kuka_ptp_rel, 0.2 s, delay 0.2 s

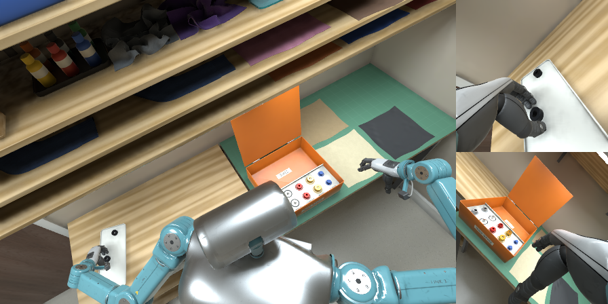R joints 90 77 -76 106 105 -63 -24, 471 -327 262, 0 0 -100, 63 78 0, 96, tips 15 -12 123, 21 106 124, 4 106 125. L joints -45 22 82 69 82 -58 -50, -58 718 19, 0 0 -100, -72 -69 0, 40, tips 15 -19 124, 21 -74 125, 4 -75 125. Torso joints 306. Base. Camera -56 -77 1178, 48 29 -83, 29 -94 -16

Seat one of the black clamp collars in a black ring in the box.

L: GRIP(27.7)
L: SET_thumb({thumb_x 0.1, thumb_y -1.7, thumb_z 0.0})
L: SET_index({index_x 0.0, index_y 2.3, index_z 0.0})
L: SET_middle({middle_x 0.0, middle_y 3.1, middle_z 0.0})
